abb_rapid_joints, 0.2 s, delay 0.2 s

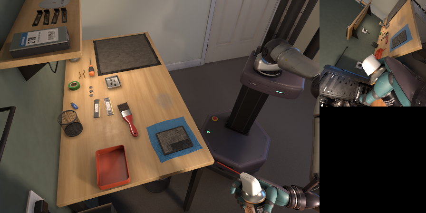R joints -30 77 -23 43 -67 79 -141, 785 31 944, 86 -51 9, -48 -85 -19, 60, tips 20 -11 121, 24 79 126, 5 48 112, -11 42 110, -27 45 105. Torso joints 602. Camera 1052 -80 1520, -60 -33 -73, -49 87 0
MoveAbsJ [-29.6,77.3,-23.3,43.1,-67.2,78.7,-141.3], vmax, fine, tool0;
g_MoveTo 59.5;
Set_thumb [20.0,-10.9,121.5];
Set_index [24.3,78.6,126.3];
Set_middle [5.2,48.5,112.2];
Set_ring [-10.8,42.0,109.9];
Set_little [-26.8,44.9,105.1];
Set_torso [601.7];

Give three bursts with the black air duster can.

MoveAbsJ [-29.5,77.1,-23.2,43.3,-67.1,78.5,-141.3], vmax, fine, tool0;
g_MoveTo 67.6;
Set_thumb [12.6,-9.6,122.0];
Set_index [28.8,109.7,122.1];
Set_middle [4.7,40.9,104.1];
Set_ring [-9.0,31.9,99.5];
Set_little [-17.3,35.3,98.4];
